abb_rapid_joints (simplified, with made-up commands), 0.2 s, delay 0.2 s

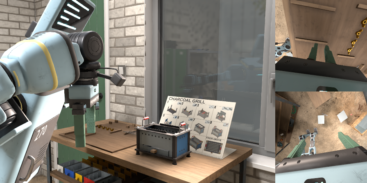R joints 146 75 -92 128 -64 108 -124, 330 -340 306, 1 0 -100, 0 -100 0, 110. L joints 133 126 -100 90 78 -97 -82, 120 740 96, 0 -1 -100, 72 69 -1, 24. Torso joints 445. Base. Camera 471 -987 482, -3 99 -11, 100 3 0
T_ROB_R: MoveAbsJ [145.9,75.0,-92.2,127.5,-64.1,108.0,-123.5], v10, fine, tool0;
T_ROB_R: g_MoveTo 110.0;
T_ROB_L: MoveAbsJ [132.8,126.4,-100.1,89.8,78.2,-97.0,-82.2], v10, fine, tool0;
T_ROB_L: g_MoveTo 23.8;
Set_torso [445.5];
Set_base [0.0,0.0,0.0];

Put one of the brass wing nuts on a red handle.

T_ROB_R: MoveAbsJ [146.5,74.9,-91.8,127.3,-63.6,108.5,-123.4], v20, fine, tool0;
T_ROB_L: MoveAbsJ [132.8,126.9,-100.0,76.1,76.8,-93.8,-82.8], v300, fine, tool0;
Set_torso [442.4];
